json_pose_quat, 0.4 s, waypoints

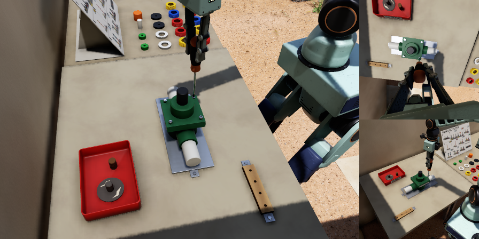R 423 -68 262, -1 0 -100, 19 -98 0, 30. Base. Camera 726 516 717, -27 -62 -74, -92 40 1
{"arm": {"position": [0.423, -0.068, 0.262], "rotation": [0.002, 0.995, 0.097, -0.003], "gripper": 0.030}, "base": [0.000, 0.000, 0.000]}

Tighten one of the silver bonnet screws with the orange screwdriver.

{"arm": {"position": [0.423, -0.070, 0.259], "rotation": [0.002, 0.991, -0.137, -0.002], "gripper": 0.000}}
